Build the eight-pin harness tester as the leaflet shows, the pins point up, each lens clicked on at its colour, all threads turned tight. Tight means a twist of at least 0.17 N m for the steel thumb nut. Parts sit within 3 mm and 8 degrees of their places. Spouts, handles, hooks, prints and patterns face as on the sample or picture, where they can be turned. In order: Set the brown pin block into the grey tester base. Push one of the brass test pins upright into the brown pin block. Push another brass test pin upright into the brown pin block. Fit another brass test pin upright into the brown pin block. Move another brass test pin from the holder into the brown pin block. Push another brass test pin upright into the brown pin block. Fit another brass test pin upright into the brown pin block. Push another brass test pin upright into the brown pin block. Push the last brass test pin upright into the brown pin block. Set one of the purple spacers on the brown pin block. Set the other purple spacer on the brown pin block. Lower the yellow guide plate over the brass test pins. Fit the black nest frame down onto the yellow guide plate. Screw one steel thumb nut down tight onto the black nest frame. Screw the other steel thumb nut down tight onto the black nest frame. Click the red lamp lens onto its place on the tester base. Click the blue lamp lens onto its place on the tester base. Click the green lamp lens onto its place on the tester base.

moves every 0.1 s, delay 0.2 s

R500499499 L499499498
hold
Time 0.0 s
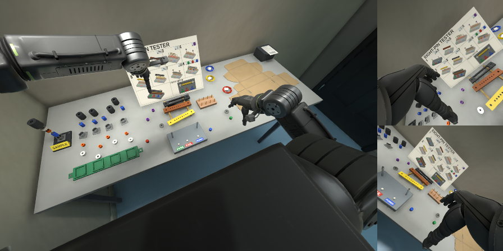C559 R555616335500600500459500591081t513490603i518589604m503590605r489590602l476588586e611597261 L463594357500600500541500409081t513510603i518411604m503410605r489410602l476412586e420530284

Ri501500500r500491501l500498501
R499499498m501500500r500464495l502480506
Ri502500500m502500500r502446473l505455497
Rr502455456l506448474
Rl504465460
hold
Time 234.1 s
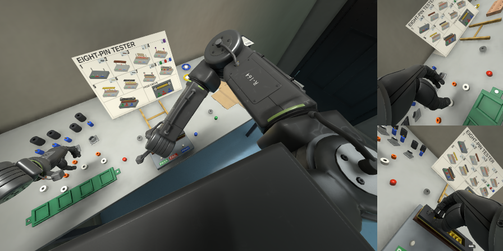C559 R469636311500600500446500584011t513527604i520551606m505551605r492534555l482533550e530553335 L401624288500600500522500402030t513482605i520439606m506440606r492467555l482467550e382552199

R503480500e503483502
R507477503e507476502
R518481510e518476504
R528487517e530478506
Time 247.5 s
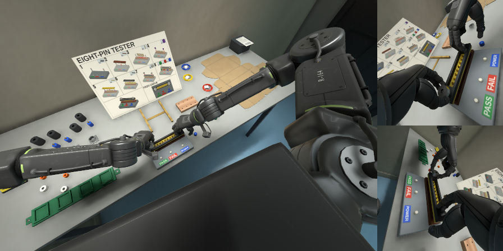C559 R499637324498600501400498510043t513512604i520567606m505567606r492534555l482533550e583550332 L464636309501600499497499400022t513480605i520445606m505446605r492464547l482465543e395569261

Lt500505500i500493500m500493500r500501501l500500501
Lt500510499i500489499m500489500r500502503l501502502
Rm500506502 Lt500507500i500492500r500501505l500501504
Lt500503500i500495500r500501504l500501503
Rm500505502
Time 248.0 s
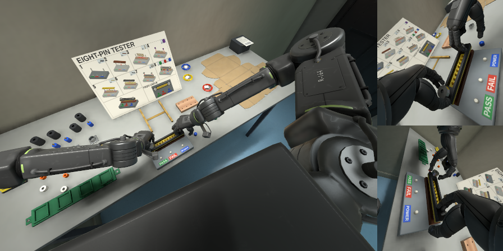C559 R499638324498600501400498510043t513512604i520566605m506568605r492534555l482533550e583550332 L464636309501600499497499400034t513485605i520438606m506439605r492465548l482466544e395569261

Lr500500502l500500501
Ri500500501m500505503 L499500501r500500502l500500501
Rm500504503 L494498508
L489497516r500500502l500500501
L488497521r500500502l501500501
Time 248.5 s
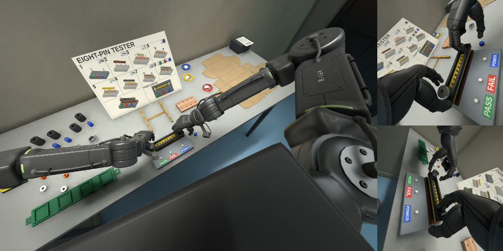C559 R499638324498600501400498510043t513512604i520566605m505568605r492534555l482533550e583550332 L464636309501600499497499400042t513488605i520433606m506433605r492466553l482467547e395569261

L492499522l501500501e501491506
Rm500504502 L500499521t500495500l500500501
Ri500501500 L508499518t502494500l500500501
L516500511t503494500l500500501
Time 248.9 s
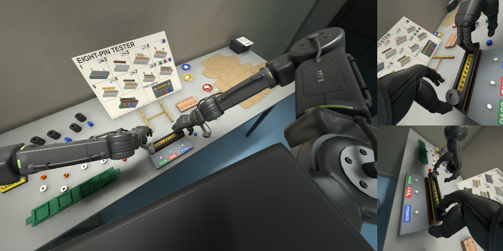C559 R499637324498600501400498510042t513512604i520565606m505567605r492534555l482533550e583550332 L461635315501600499497499400047t511492605i520433606m506433605r492466555l482467548e394567262

Ri500502500m500504502 L519500503t504496500
L519500494500500500500t505498500
L516500487t504501500
Rm501503502 L508501483
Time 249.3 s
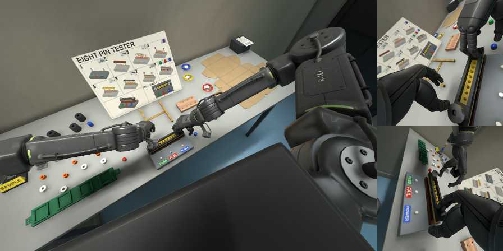C559 R499637324498600501400498510042t513512604i520565605m505567605r492534555l482533550e583550332 L464635320500600499497499400039t511485604i520433606m506433605r492466555l482467549e398566266

Ri501502500 L500501481t502504500
L491501483t500506500
Rm500502502 L484501487t498507500e488495487
Ri500501500m500501502 L480500495t496507501
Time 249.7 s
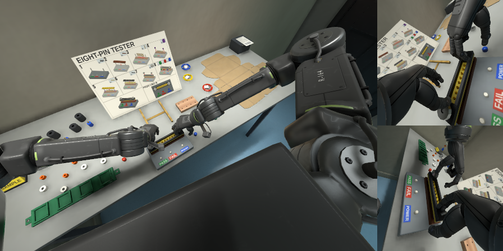C559 R499637324498600501400498510043t513512604i520566605m506568605r492534555l482533550e583550332 L468635315500600499497499400037t516482604i520433606m506433605r492466555l482467549e399568266

L479500504t492505500
Rm500500502 L484500512t491500500
L490500518t492496500
Rm500500502 L500500520t495493500
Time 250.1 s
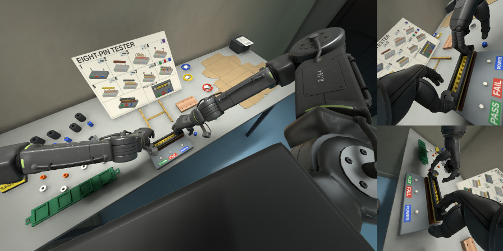C559 R499637324498600501400498510044t513512604i520568605m505568605r492534555l482533550e583550332 L463635313501600499497499400048t517494605i520433606m506433605r492466555l482467549e395567263

Ri499500500 L509500518t498492500
L515500511t501494500
Ri499499500 L519500504t503496500
Ri500499500 L518500495t504498500
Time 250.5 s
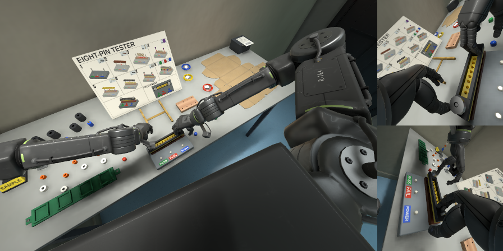C559 R499637324498600501400498510043t513512604i520567605m505567605r492534555l482533550e583550332 L462635318501600499497499400044t508490604i520433606m506433605r492466555l482467549e396566264

L516500488t505500500e506503506
L508500482t505502501
Ri500499500 L500500480t504505501
Rm500500501 L491500482t501507501
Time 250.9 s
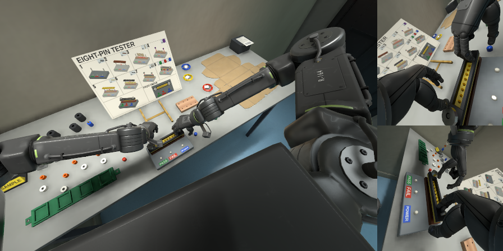C559 R499637324498600501400498509043t513512604i520567605m505567605r492534555l482533550e583550331 L467635318500600499497499400037t511483604i520433606m506433605r492466555l482467549e399568267

L485501487t498508500
Ri500499500 L480501495t495508500
L479501504t492505500
Rm499499502 L480500513t492500500
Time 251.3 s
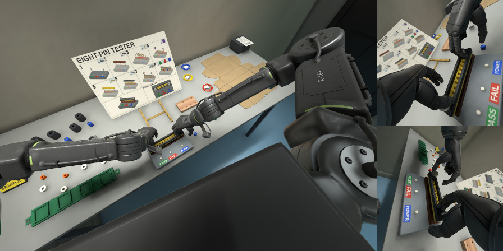C559 R499637324498600501400498510043t513512604i520567605m506568605r492534555l482533550e583550332 L466635313501600499497499400041t520487605i520433606m506433605r492466555l482467549e397568265

Ri501498500 L483500519t493496500
Rm499499502 L489500516t496494500
Lt500495500
Lt502497500
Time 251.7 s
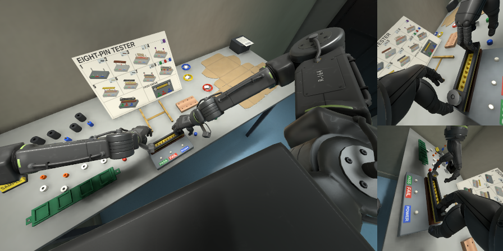C559 R499637324498600501400498510042t513512604i520566605m505567605r492534555l482533550e583550332 L460636315501600499497499400048t511493605i520433606m506433605r492466555l482467549e394566262

Lt503498500
Ri499500500
Rm500499501
Ri500501500
Ri500501500 L501500500
hold
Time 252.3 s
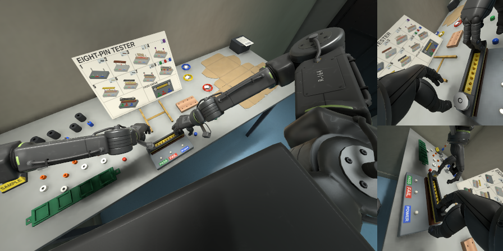C559 R499637324498600501400498509042t513512604i520566605m505567605r492534555l482533550e583550332 L459636317501600499497499400043t513488605i520433606m506433605r492466555l482467549e394566261

hold
L501500499
Ri500501500 Le501498502
Rm501499502
hold
Ri500502501
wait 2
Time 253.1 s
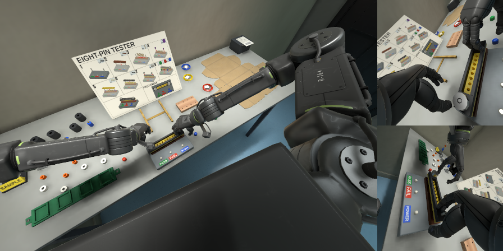C559 R499637324498600501400498510042t513512604i520566605m506567605r492534555l482533550e583550332 L459636317501600499497499400043t513488605i520433606m506433605r492466555l482467549e394565262

L508500503
Rm500498501 L515500506
L521500506
Ri499502500 L521500502
L520500494
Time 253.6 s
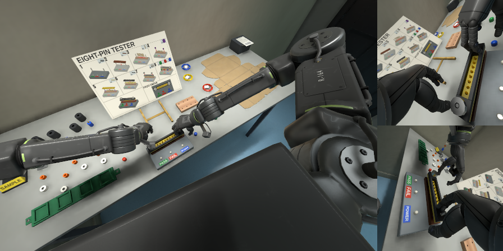C559 R499637324498600501400498510042t513512604i520566606m506567605r492534555l482533550e583550332 L462636319500600499497499400042t510488604i520433606m506433605r492466555l482467549e396566264

Rm499499501 L517500487t505504500e506504506
L509500482
Ri500501499 L500501480t503509501
L491501482t500510501
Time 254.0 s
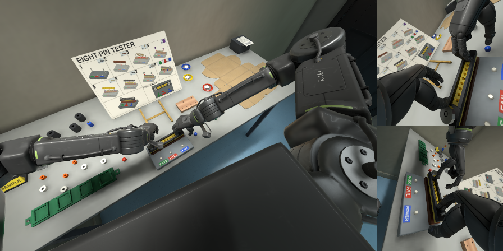C559 R499637324498600500400498509043t513512604i519567606m505567605r492534555l482533550e583550331 L468636317501600499497499400035t514481604i520433606m506433605r492466555l482467549e399568267

Rm500498501 L484501487t498508501
Ri501500500 L481501496t496506500
L481500504t494503500
Ri500499501m500498502 L486500512t494500500
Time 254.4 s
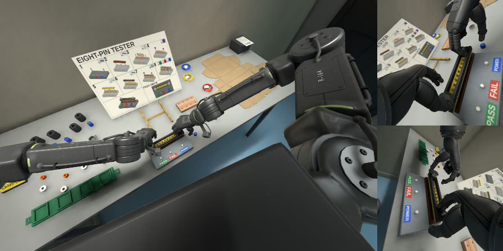C559 R499637324498600501400498509043t513512604i519568605m505567605r492534555l482533550e583550332 L465636312501600499497499400046t517491605i520433606m506433605r492466555l482467549e397568264

Ri500499501 L492500517t495497500
Rm500499502 L501500518t497495500e506495510
L509500517t499494500
L515500511t501494500
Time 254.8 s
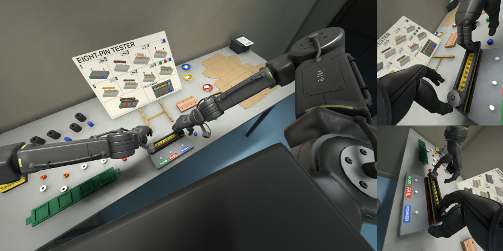C559 R499637324498600501400498510042t513512604i520567605m505566605r492534555l482533550e583550332 L461636316501600499497499400049t511494605i520433606m506433605r492466555l482467549e395567262

L519500504t504494500
L519500494t506496500
Rm500501501 L517500487t508499500
L509500482t507503500
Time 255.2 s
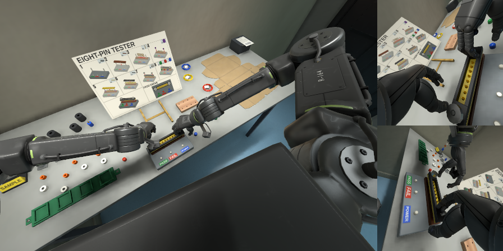C559 R499637324498600500400498510042t513512604i520566605m505566605r492534555l482533550e583550332 L465636319500600499497499400039t507485604i520433606m506433605r492466555l482467549e398566266

L501501480t505507500
Ri500499500 L492501481t501509501
Ri500498500 L485501486t498509501e488496487
L481501495t496508501
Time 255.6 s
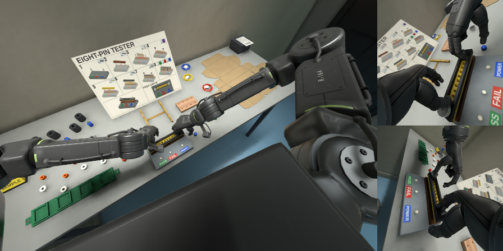C559 R499637324498600500400498509043t513512604i520568606m505567605r492534555l482533550e583550332 L468636314500600499497499400037t517483604i520433606m506433605r492466555l482467549e399569266

L480501504t493505500
L485500512t493501500
Ri500498500 L491500517t494497500
Ri500498500 L501500518t496495500
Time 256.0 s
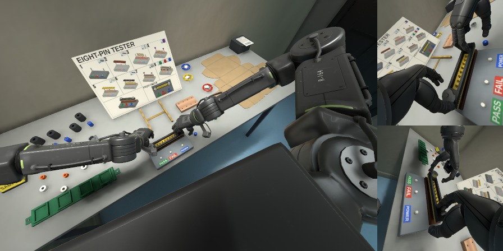C559 R499637324498600500400498510043t513512604i520567605m505567605r492534555l482533550e583550332 L462636313501600499497499400049t515494604i520433606m506433605r492466555l482467549e395567263

L509500516t498493500
Ri500498500m500501502 L515500511t500492500
L519500504t503491500e513502515
L520500496t507491500
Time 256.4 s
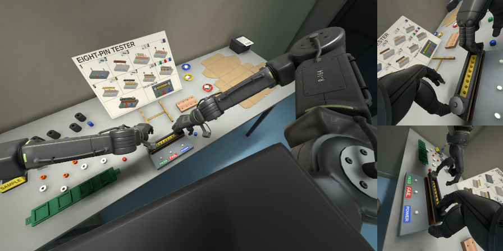C559 R499637324498600500400498510042t513512604i520567605m505566605r492534555l482533550e583550332 L462636318501600499497499400048t506494604i520433606m506433605r492466555l482467549e396566264

L519499489t512491501
Rm500503502 L513499483t517492502
L507499479t523495503
Rm500505502 L500499477t526499503
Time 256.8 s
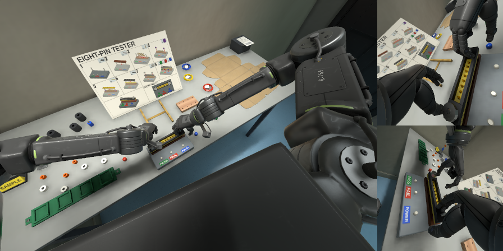C559 R500637324498600500400498510040t513512604i520565605m505564605r492534555l482533550e584550331 L467636317500600499497499400039t495485601i520433606m506433605r492466555l482467549e400567267

Ri500501500 L495499477t528505503
Ri500502500m500506502 L496500482t528511503
Lt526516502
Rm500505502 Lt523521502
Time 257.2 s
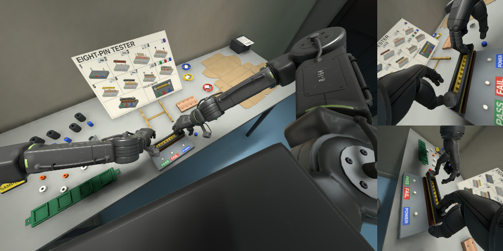C559 R499637324498600500400498509041t513512604i520565605m505565605r492534555l482533550e584550331 L465636311500600500497500400025t506471601i520433606m506433605r492466555l482467549e397567263

Ri500502501m500505502 Lt521524501
Lt520526501
Lt520526500
Ri500503500m501505502 Lt520523499
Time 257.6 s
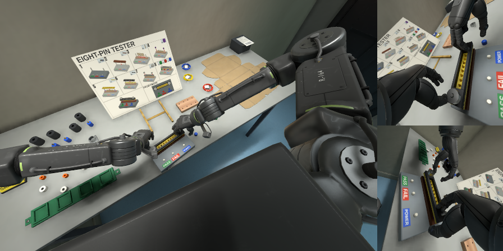C559 R500637324498600500400498510042t513512604i520565605m505566605r492534555l482533550e584550331 L464636310500600500497500400031t512477603i520433606m506433605r492466555l482467549e396567261

L504500499
Lt495495501
Rm501501502 Lt487489502
Lt486487502
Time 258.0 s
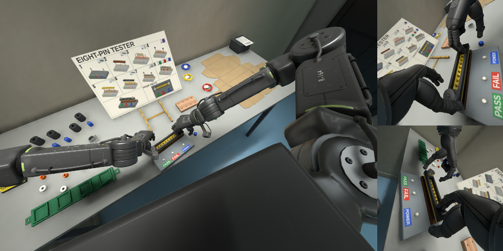C559 R499637324498600501400498510045t513512604i520568605m505570605r492534555l482533550e583550332 L464636309500600499497499400056t532502602i520433606m506433605r492466555l482467549e395568262

Ri500500501m500500502
Lt492490500
Lt491489500
Ri500499500m500500502 Lt492489499
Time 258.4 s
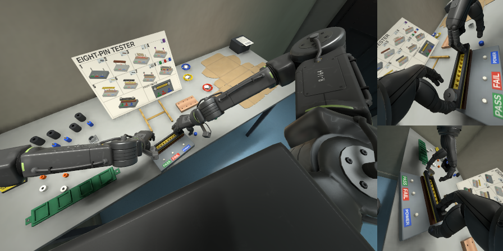C559 R499637324498600501400498510044t513512604i520567606m506568605r492534555l482533550e583550332 L464636309501600499497499400049t518495605i520433606m506433605r492466555l482467549e395568262

Lt495489499
hold
Lt501493499
Rm500500501
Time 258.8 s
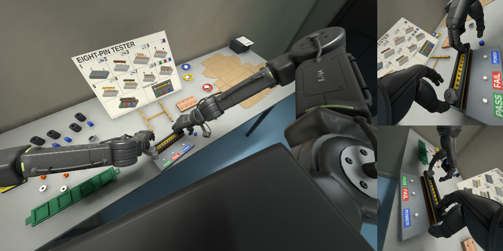C559 R499637324498600501400498510043t513512604i520566606m506567606r492534555l482533550e583550332 L464636309501600499497499400042t508487604i520433606m506433605r492466555l482467549e395568262

Lt503495500
L501500500t504497500i500503499m500502500
Ri500501499 L504500495t505497500i500501499m500501500
L507501489500499500500t505492500i500504500m500503500r500500499
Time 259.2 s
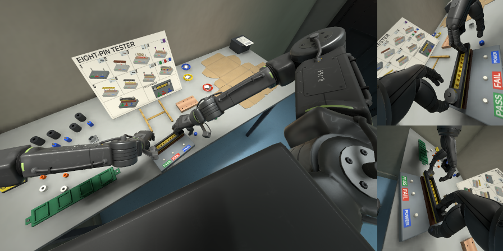C559 R499637324498600501400498510042t513512604i520566606m506567605r492534555l482533550e583550332 L464636309501600499497499400040t508486604i520433606m506433605r492466555l482467549e395568262

L508501487500494500500t505486498i499505500m500505499r500500497l500500498e505507503
L508501488500487500500t505482496i499508499m499507498l501500498e509510507
L506500493500482500500t505485497e513506513
Ri500500501 L505500497500480500500t504505501i501498500m500499501r500500502l500500501e518489526
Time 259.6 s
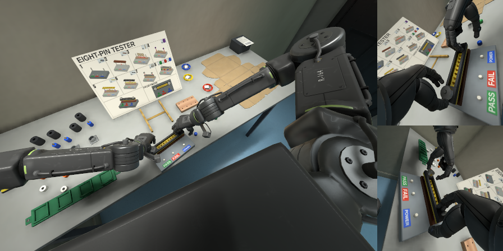C559 R499637324498600501400498510043t513512604i520567605m505567605r492534555l482533550e583550332 L466636306501600499501499400031t509481604i520438605m506438604r492466554l482467549e396569262

Rm500500502 L504500500500479500500t504508502r500500502e527463542
L502500500500479501500t504510502i501495501e536446550
L500500500500479501500t501505501i500498501r500500501l500500501e542444547
Ri500499500 L498499500500479501500t499500500r500500501e545450539
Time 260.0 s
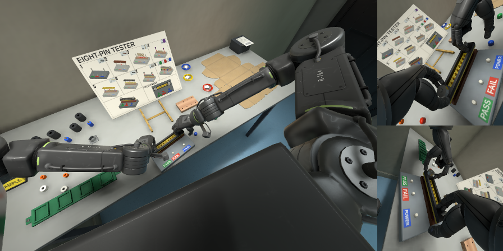C559 R499637324498600501400498510043t513512604i520567605m505567605r492534555l482533550e583550332 L467637305502600499523499403032t513483604i520438605m505438605r492466554l482467549e401567270

Rm499499502e496502502 L498499500500479501500e543461531
L498499500500478501500e540468524
L499499499500478501500e536478518
L500499499500480501500e532483514
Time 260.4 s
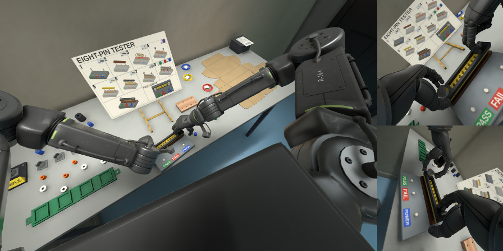C559 R499637324498600501400498510043t513512604i520567605m505567605r492534555l482533550e583550332 L467637305501600500547500412035t513485605i520437606m505438605r492466555l482467549e415550284

L501499499500486501500
L500500500
hold
L499500499499499500500
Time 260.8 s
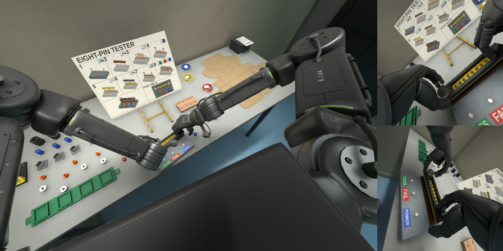C559 R499637324498600501400498509043t513512604i520567605m505567605r492534555l482533550e583550332 L467637305500600501564500424034t513484605i520437606m505438605r492466555l482467550e426543289

Rm500499501
hold
L501500500
hold
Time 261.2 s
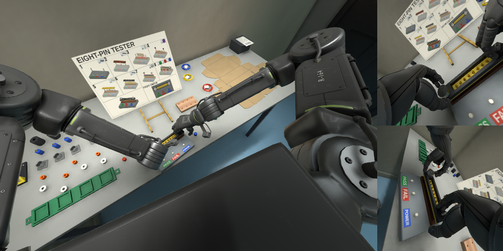C559 R499637324498600501400498509042t513512604i520566605m505567605r492534555l482533550e583550332 L467637305500600500566500425034t513484605i520437606m505438605r492466555l482467550e426543289

hold
hold
Rm501499502
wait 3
L499500499500501500500t500494500i500506500m500505500e501498500
L499499499501503500500e501496500
Li500506500
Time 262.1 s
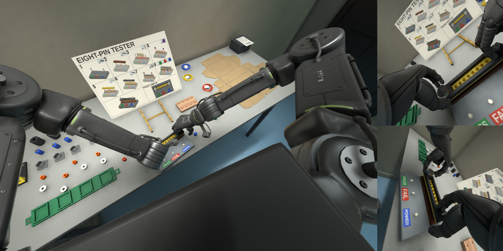C559 R499637324498600501400498510042t513512604i520566605m506567605r492534555l482533550e583550332 L467637305500600500566500424034t513484605i520437606m505438605r492466555l482467550e426544289

Rm500499501 Lt500495500i500506500m500505500
Lt500497499i500502499m500501500
Lt501484495i499508497m500506497r500500499l501500499
Lt503473489i498513495m499511495r500500497l501500498
Lt504468486i498516495m499514494
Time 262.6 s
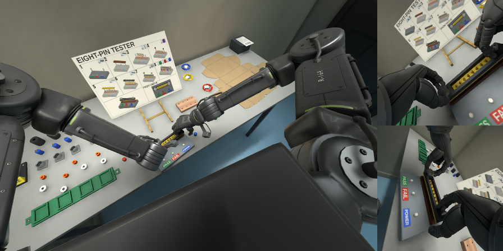C559 R499637324498600501400498510042t513512604i520566605m506567605r492534555l482533550e583550332 L467637305500600500564500423023t513479605i520444606m505444605r492466555l482467550e427543289

Li498516494l500500498
Lt504466483i497519493m500515493r500500498l500500498
Lr500500498
L499500500500502500500r500500498l500500498
Rm499498501 L499500500500512500500t504467484i497517493r500500498
L499500500500524500500t503469486i497516494m499513494r500500498l500499498e487493494
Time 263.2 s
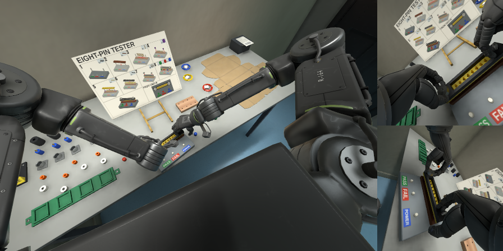C559 R499637324498600501400498510043t513512604i520567605m506567605r492534555l482533550e583550332 L467637305500600500564500423018t513476604i520445605m505446604r492466551l482467546e427543289

L499499499500533500500t503471487i497515495m499512495r500500498e472500487
L499499499500535500500t503473488i498514495m500511495r500499498l500499498e463506482
L499500499500526500500t502474489m500510496e468509484
Rm500498502 Lt502475490i498514495l500499499
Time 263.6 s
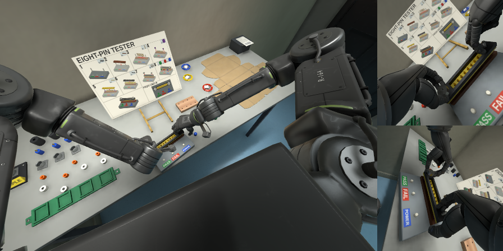C559 R499637324498600501400498510043t513512604i520567605m505567605r492534555l482533550e583550332 L466637305500600500545500411019t513476604i520445605m504446604r492467549l482466544e423541288

Lr499499499
Lt501475490
Lt501474490i498515495
L500499500500502500500t501473489m500511496r500499499
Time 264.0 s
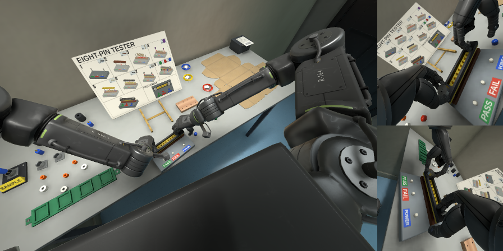C559 R499637324498600501400498509042t513512604i520566605m505567605r492534555l482533550e583550332 L467637305500600500524500403019t514476604i520444605m504446604r492466548l482465543e415544284

L500499500500511500500e487503492
L500500500500522500500e475505484
L499500500500530500500e467507477
Ri501501500m500498501 L499500499500531500500t502475490e469507476
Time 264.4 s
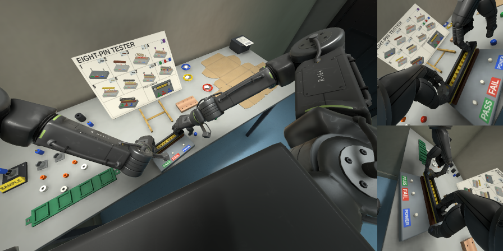C559 R499637324498600501400498509042t513512604i520566605m505567605r492534555l482533550e583551332 L467637305500600500521500402019t513476604i520445605m504445605r491464547l482465543e414544283

L499499499500523500500
hold
Lt502476491i497514496m501510496
hold
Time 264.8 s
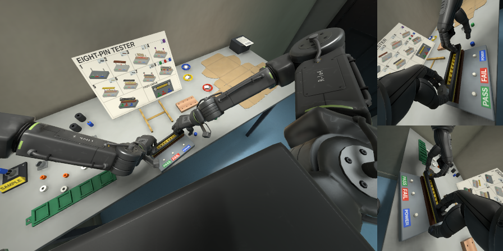C559 R499637324498600501400498510042t513512604i520566605m505567605r492534555l482533550e583550332 L467637305500600500488500401019t513476604i520445605m504445605r491464547l482465543e405546276

hold
L500500500500514500500e487505488
L500500500500528500500t501477492e479504480
Ri499501500 L499500499500539500500t501478492i499514495e476505475
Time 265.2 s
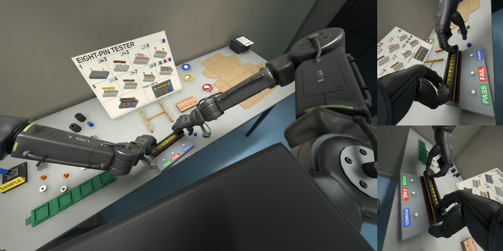C559 R499637324498600501400498509042t513512604i520567605m505567605r492534555l482533550e583550332 L467637305500600500484500401019t513476604i520444606m505445605r491464547l482465543e404546275

Ri499501501 L499500499500541500500t501480493i499512496m500508497e482497481
L500500499500542500500t501479492m500509496e491490490
L500500499500540499500t502478492i497513496m499510496
L500499500500528499500t503474490i497516495m499513495
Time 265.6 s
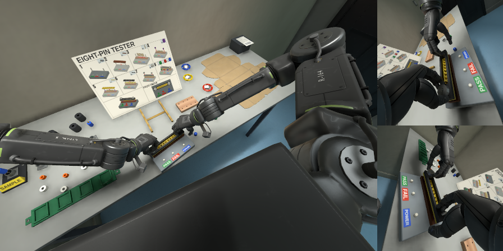C559 R499637324498600501400498510042t513512604i520567605m505567605r492534555l482533550e583550332 L467637305499600500449500414019t512476604i521445605m506445605r491464547l482465543e398547269

L500499500500515500500t503471488i497517494m499514494
Ri500501500 Lt503473489i498516494m500513494r500499500
Lt501480492i498513495m500509496
Lt501480493i498512496
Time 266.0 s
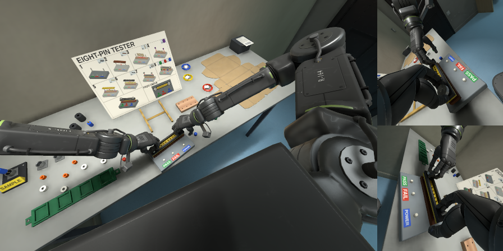C559 R499637324498600500400498509042t513512604i520566606m505567605r492534555l482533550e583550332 L467637305500600500422500438019t513476604i520444606m505445605r491464547l482465543e399541269

L500500499500502500500i498513496
Ri500501500 L500500499500512500500t501479492
L500500499499522500500t501478492m500510496
L500500499499523500500
